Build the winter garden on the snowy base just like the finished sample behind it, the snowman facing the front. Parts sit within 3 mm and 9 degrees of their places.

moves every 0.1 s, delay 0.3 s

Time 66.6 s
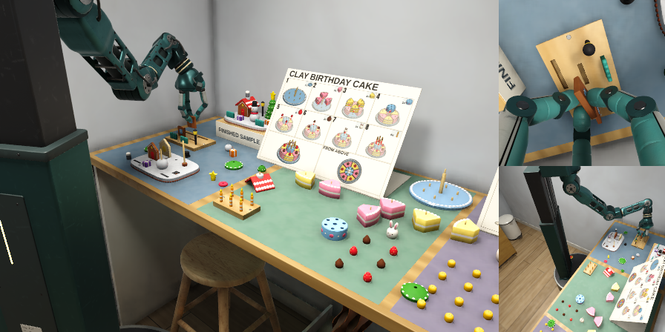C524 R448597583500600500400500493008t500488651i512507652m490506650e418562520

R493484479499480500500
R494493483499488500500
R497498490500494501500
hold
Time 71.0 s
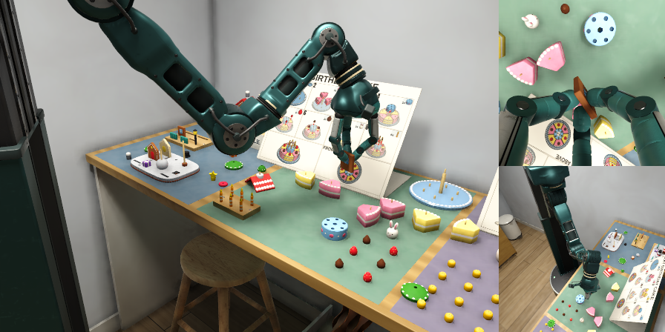C524 R552584457500600500412500548008t500488651i512507652m490506650e487568450

R489500507500497500500
R477500516500494500500
R463500526500489500500
R453499534500485499500
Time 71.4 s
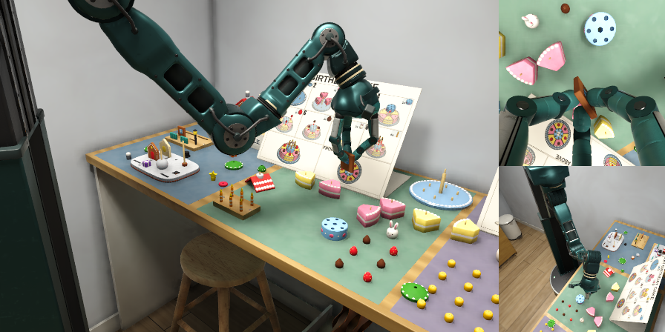C524 R550584458500600500411500546008t500488651i512507652m490506650e486569451

R449499540500481498500
R449498543500478497500
R448498544501476497500
R448498544501475498500
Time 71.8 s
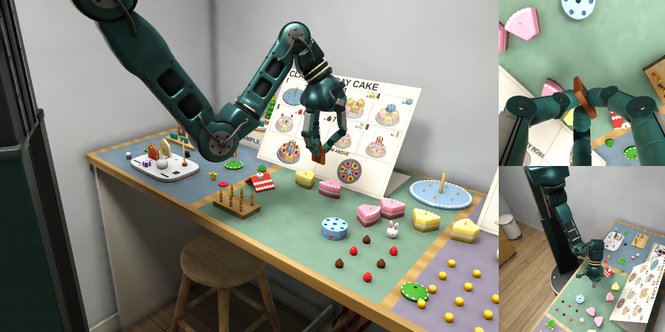C524 R535584470502600500405502530008t500488651i512507652m490506650e478574454

R448498543501475499500
R447499542501475499500
R447499541501474500500
R446500540500473500500
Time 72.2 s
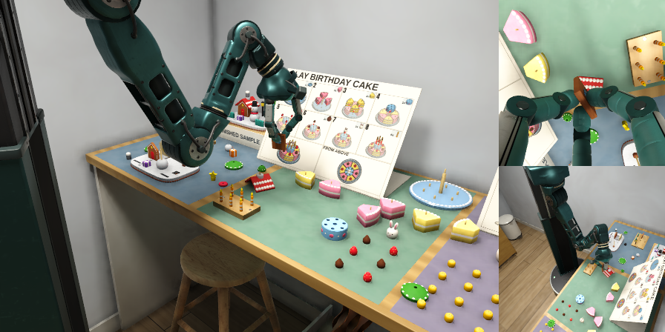C524 R512583489506600502400507495008t500488651i512507652m490506650e463579458

R445500539500474501500
R445501538500474501500
R444501538499474502500
R443501536498474503500
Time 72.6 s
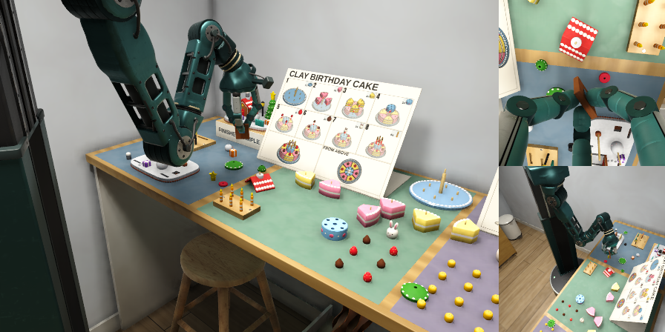C524 R486583508506600504412508454008t500488651i512507652m490506650e450581463

R442502534498475503500
R440503533498476503500
R440503534497477502500
R442503535498478502500
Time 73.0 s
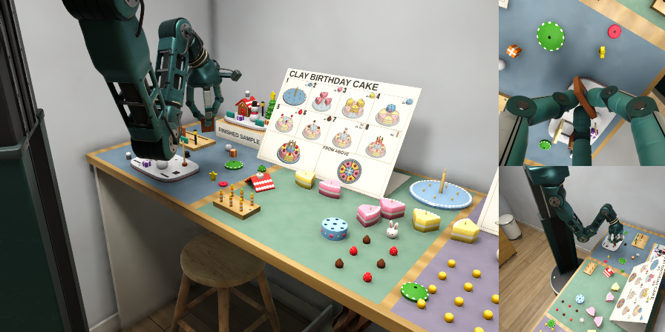C524 R465583521503600503432505427008t500488651i512507652m490506650e444580467

R444506537499480501500
R447511537500482501500
R457519530500486501500
R470525522501490501500
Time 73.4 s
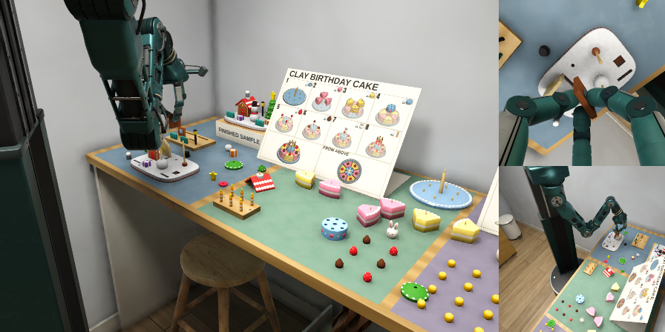C524 R439585535501600500459500409008t500488651i512507652m490506650e435577474

R484525512
R494520504501498501500
R499511501
hold
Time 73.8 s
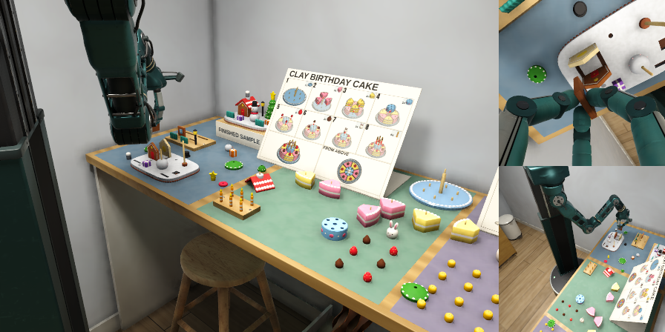C524 R423594547501600499477499403008t500488651i512507652m490506650e428575478

hold
hold
R500505501499500497500
R499509502497500495500
R499509502496501494500
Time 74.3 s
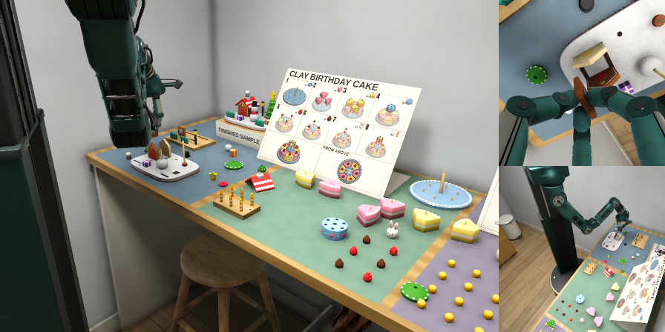C524 R422598547500600500478500402008t500488651i512507652m490506650e428576475

R499508502497501495500
R499508501498500497500
R500508500
R500508500500500499500
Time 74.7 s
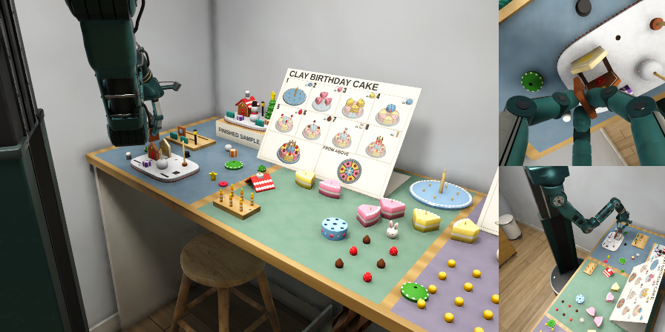C524 R422601548508600495477497403008t500488651i512507652m490506650e426575477

R500511500
R500516500
R500521500
R500518500
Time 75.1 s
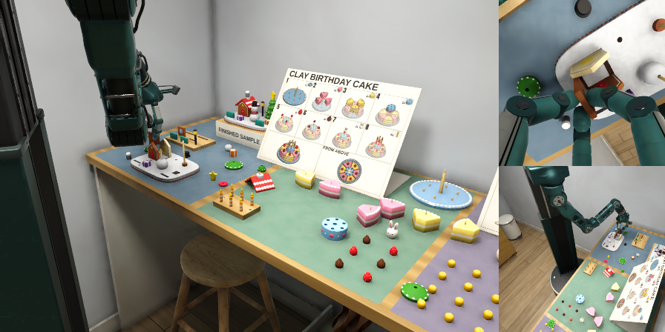C524 R422605548509599494477497403008t500488651i512507652m490506650e426575476

R500512500
R500509500
R500508500
R500505500
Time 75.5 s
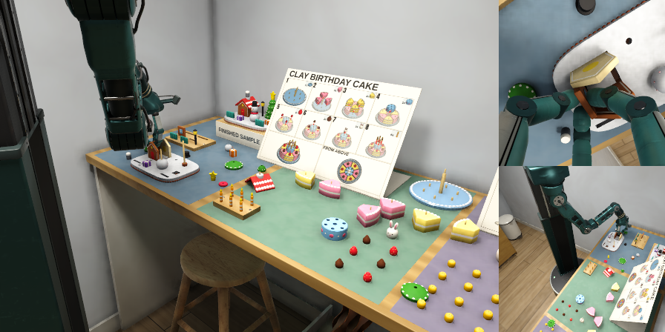C524 R422612548510599494477496403008t500488651i512507652m490506650e426577474

hold
hold
Rt500502499i494496497m503498499
Rt500498500i498499498m499501500
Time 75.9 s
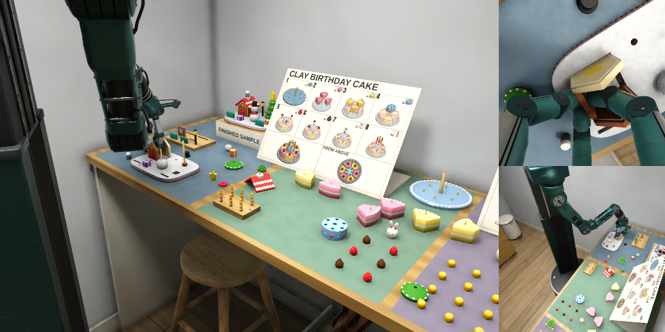C524 R422615548510599494477497403008t500489651i512507652m490506650e427577473

Rt500494501i502501500m495503502
Rt500493501i504502500m494504502
Rt500494501m494504502
hold
Rt500499500m499501500
hold
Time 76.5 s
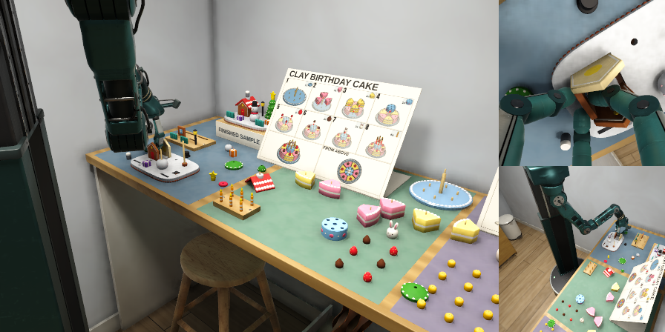C524 R422615548510599494477497403019t500482652i515509652m485509652e427577473

hold
R500491500
R501483500
R503477504501503501500
R507476510501507501500
R513481520502512501500
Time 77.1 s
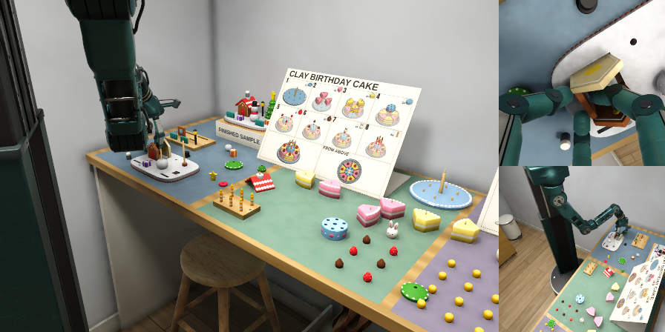C524 R422614548509599494477497403021t500481652i516509652m484509652e427577473

R519488529503517502500
R525493538503522503500
R529497543504525504500
R527499540504522503500
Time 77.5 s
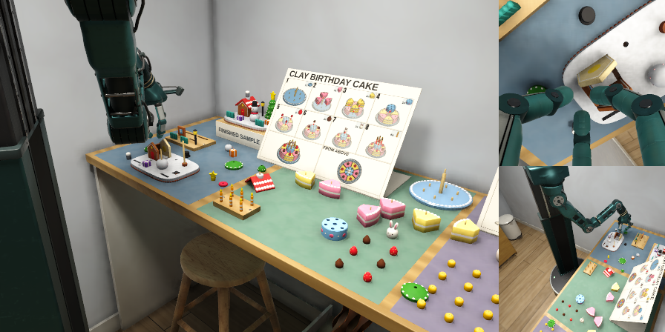C524 R425604552508600496467498405021t500481652i516509652m484509652e427574479

R522501533503516502500
R515504522502509501500
R508506512
R503504505
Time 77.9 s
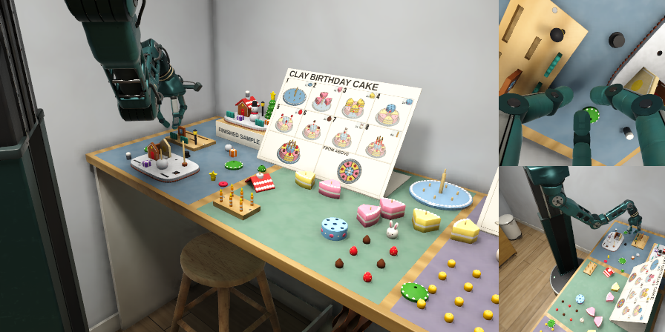C524 R436603569501600498438500421021t500481652i516509652m484509652e430563493

R501501502501500500500
hold
hold
R500510500
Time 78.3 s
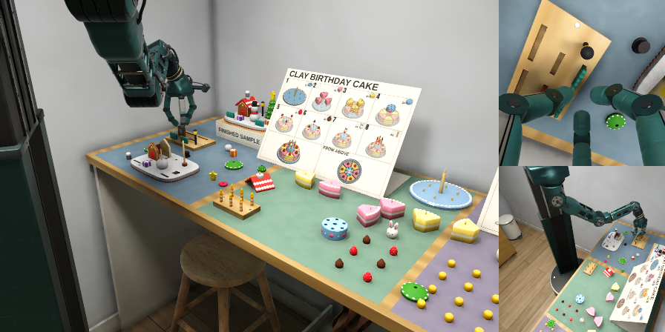C524 R440605576500600500432500426021t500481652i516509652m484509652e432558498

R500520500
R500526499
R500526500
R500521500
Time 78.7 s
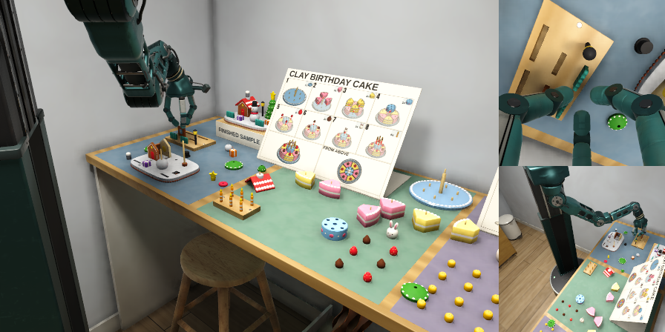C524 R440606576500600500432500427021t500481652i516509652m484509652e432558498

R500514500
R500507499500500500500
hold
hold
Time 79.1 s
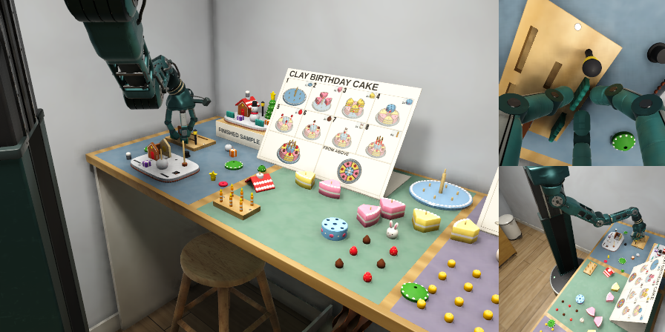C524 R440617576500600500432500427021t500481652i516509652m484509652e432559497

hold
Rt500504500i496498500m504498500
hold
Rt500504500i496498500m504498500
Rt500504500i496498500m504498500
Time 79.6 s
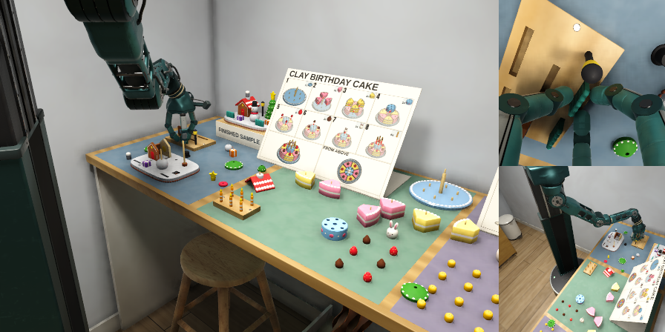C524 R440618576500600500432500427021t500481652i516509652m484509652e432559497

Rt500501500i499500500m501500500
Rt500503499i495497498m505497498
Rt500505497i493496496m507496496
hold
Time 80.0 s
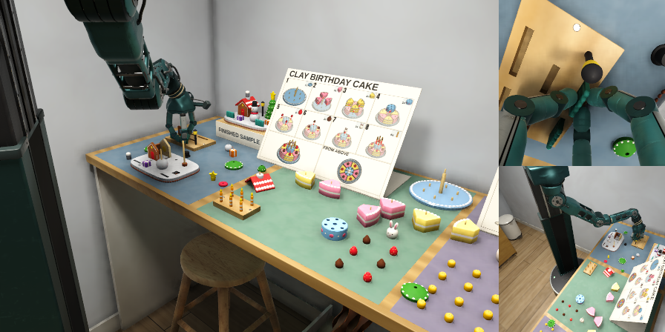C524 R440618576500600500432500427011t500486652i512507653m488507653e432559497

Rt500506498
Ri497498499
Rm503498499
R500500500
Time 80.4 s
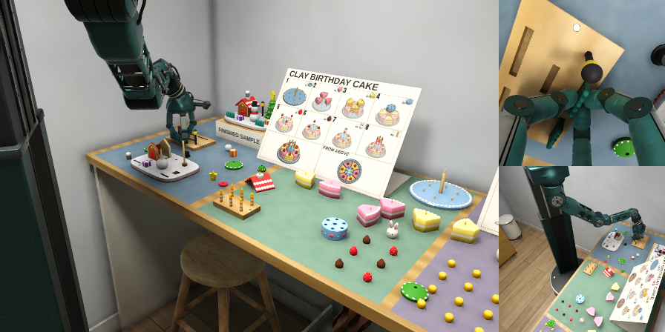C524 R440618576500600500432500427006t500486652i509505651m491505651e432559497

hold
R500495500
R500487500
R500478500i497497498m503497498
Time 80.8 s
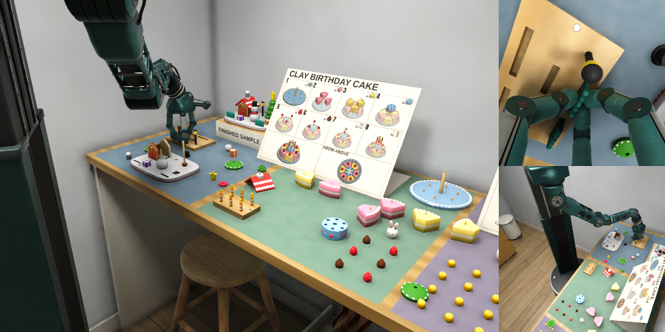C524 R440618576500600500432500427006t500486652i509505652m491505651e432559497

R500469500t500505497i495497497m505497497
R500463491
R499461474
R497468456
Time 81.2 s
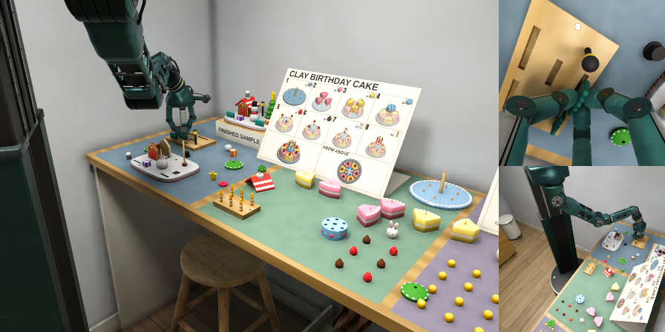C524 R440612576500600500432500427006t500486652i509505651m491505651e432559497

R496480442
R495491434
R495497433
R496501433
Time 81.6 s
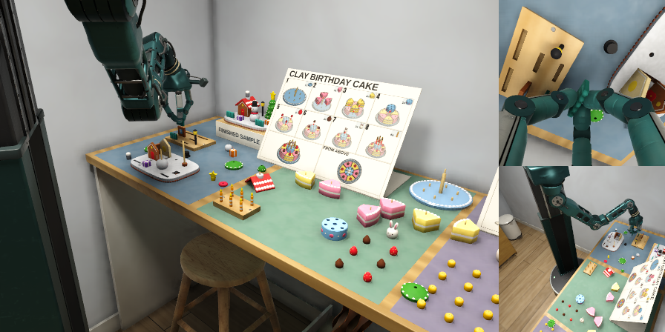C524 R439596560500600501432501427005t500486652i508505651m492505651e432569487

R496504434498501500500
R496507436
R496513441
R497521452
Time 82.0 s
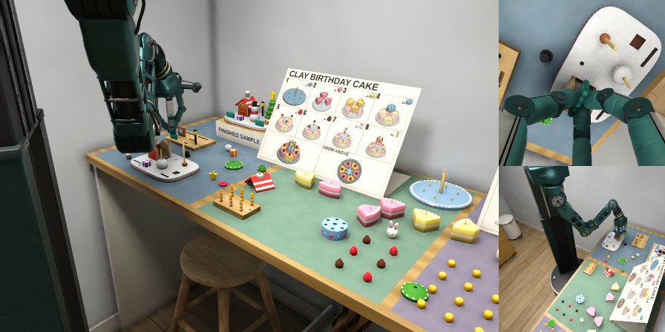C524 R438595535500600501432501427005t500486652i508505651m492505651e432578472

R498531468
R499533483
R499527494
R500517499
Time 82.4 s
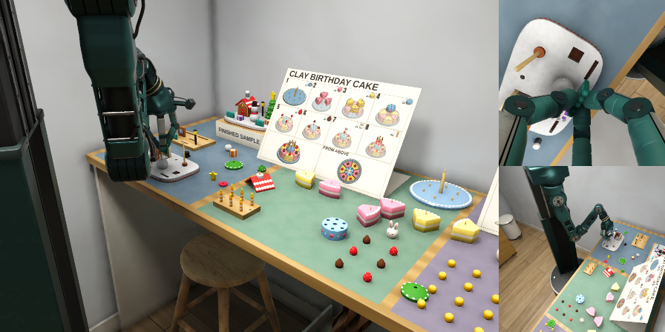C524 R436602512500600501432501427005t500486652i508505651m492505651e433586451

R500508500
hold
hold
hold
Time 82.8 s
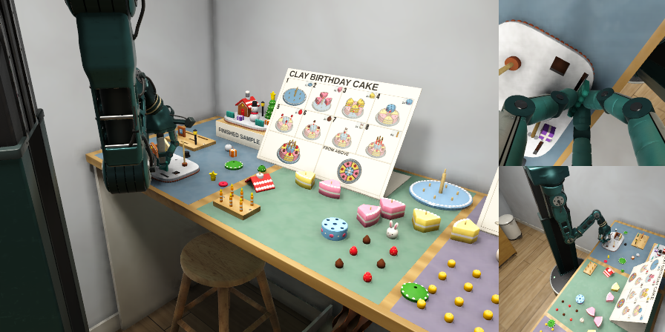C524 R436612509500600500432500427005t500486652i508505651m492505651e435587440

R500502500502499499500
R500505499504499497500
R499506499504499496500
R499505499503499497500
R500506500502500498500
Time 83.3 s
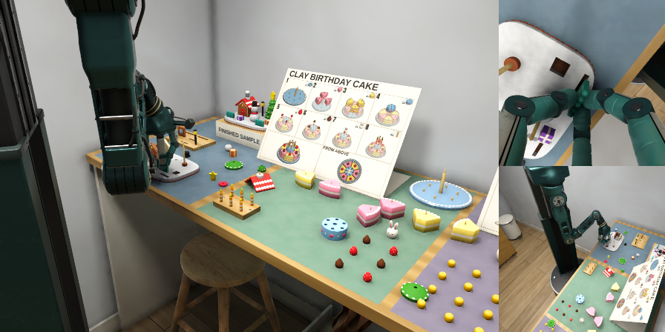C524 R436613509501600502432502427005t500486652i508505651m492505651e435587439

R500507500
R500508500
R500507499
R500504499
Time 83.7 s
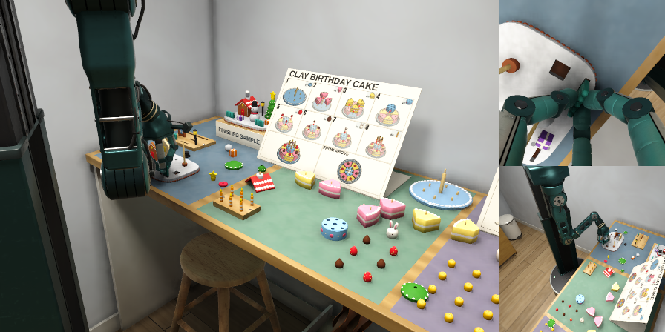C524 R436616509506600506433508426005t500486652i508505651m492505651e436587435

R500502500
hold
hold
Rt500504499i497498499m503498499
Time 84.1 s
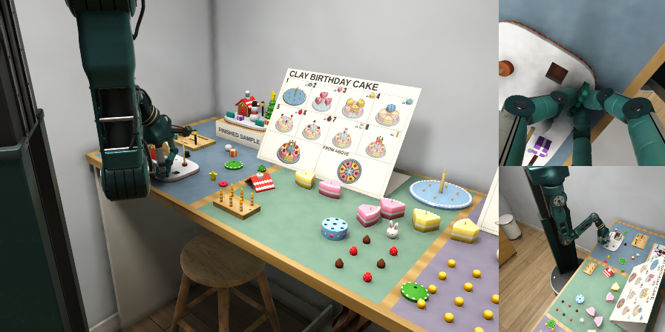C524 R436618509506600506433508426005t500486652i508505651m492505651e436587433

Rt500501500i499499500m501499500
Rt500499500i501500500m499500500
Ri501501500m499501500
Rt500498499i502501499m498501499
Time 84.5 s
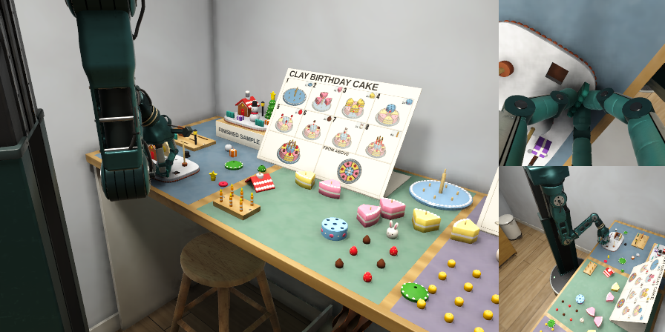C524 R436618509505600506433508426005t500486652i508505651m492505651e436587433

Ri503502500m497502500
Rt500497500i503502500m497502500
Rt500498500i504502501m496502501
Rt500499500i504502501m496502501
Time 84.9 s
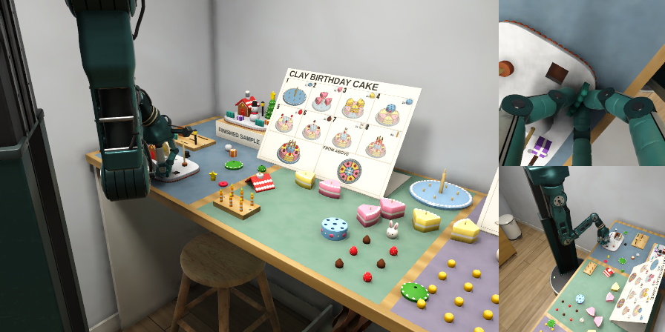C524 R436618509505600506433508426009t500483652i510505651m491505651e436587433

Rm496502501
Ri503502501
hold
hold
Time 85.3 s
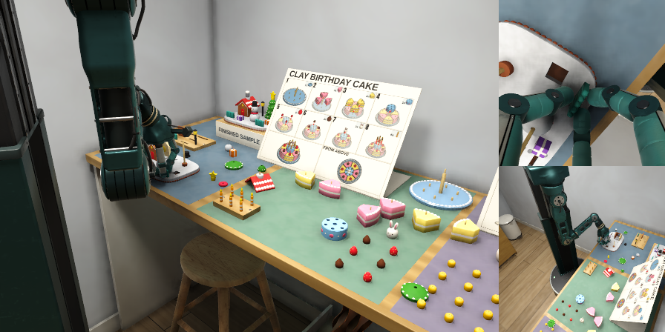C524 R436618509505600506433508426018t500481652i514508652m486508652e436587433

R500488500t500494500i505503500m495503500
R501476501i505503500
R504463504499501500500
R510454509499502501500
R522452521499505501500
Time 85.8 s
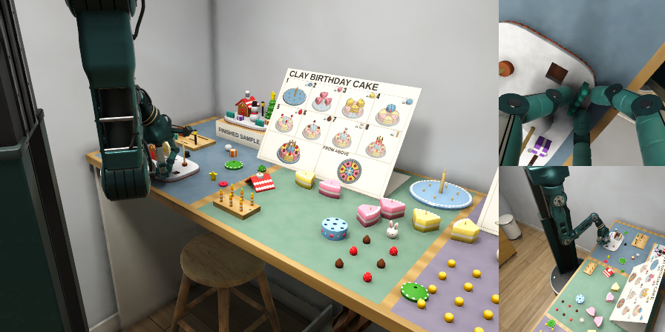C524 R436615509505600506433508427025t500478652i518510652m482510652e435587435

R534458533499508501500
R543470541498509502500
R548483545498509502500
R551493547499508501500
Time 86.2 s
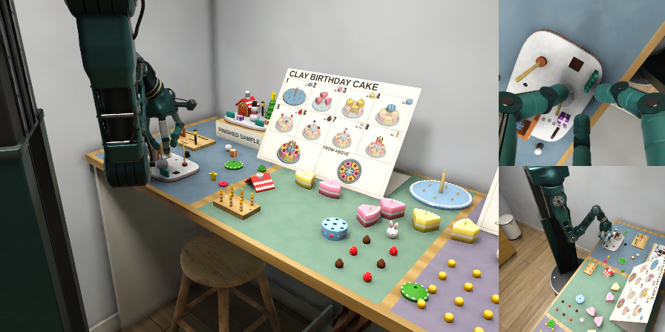C524 R441598513504600505430507429031t500476652i521512652m480512652e433586449

R551501547499507501500
R550509547499506501500
R547517545500505501500
R537527535501503500500
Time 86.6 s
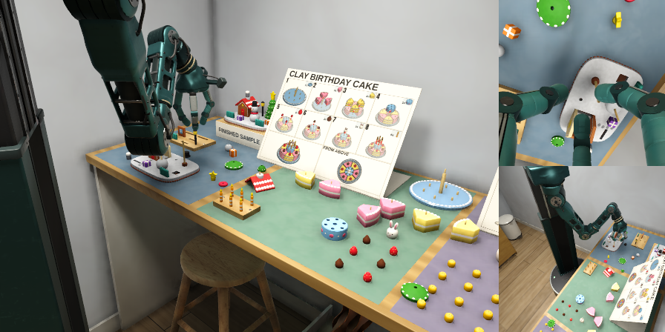C524 R461590532502600502421503438031t500475652i521512652m479512652e440578473

R525534524501502500500
R512531512
R503524504
R499514500
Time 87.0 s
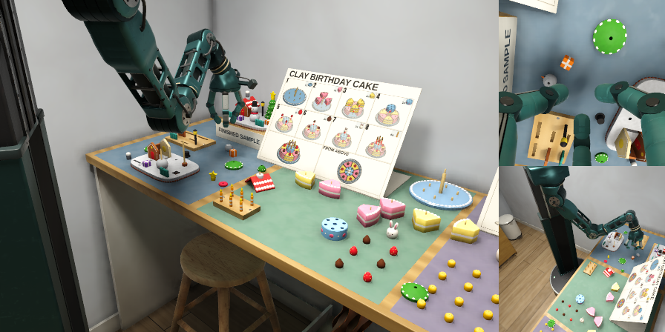C524 R480596550500600499417499444032t500475652i521512652m479512652e450569484

hold
hold
hold
R500510500500499500500
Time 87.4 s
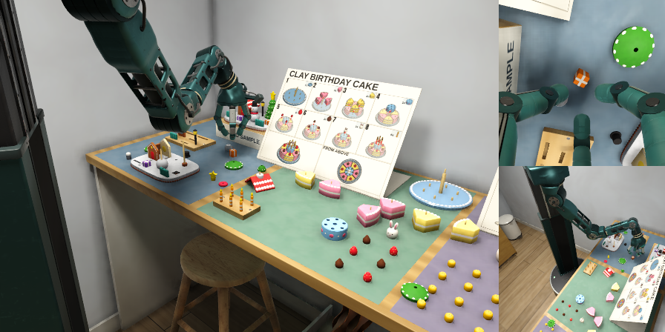C524 R484606553499600500416499445032t500475652i521512652m479512652e451569484

R500520500
R500527500
R500527500
R500522500
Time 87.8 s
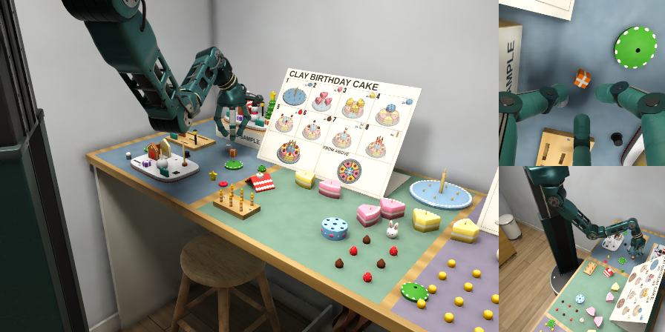C524 R484609553500600500417500444032t500475652i521512652m479512652e451570483

R500514500
R500506500
R500502500
hold
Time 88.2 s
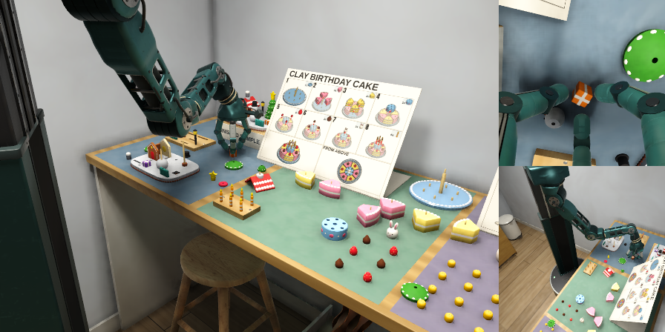C524 R484618554500600500417499444032t500475652i521512652m479512652e450571481

hold
Rt500502500i498499500m502499500
Rt500507500i493496500m506496500
Rt500504500i498499500m502499500
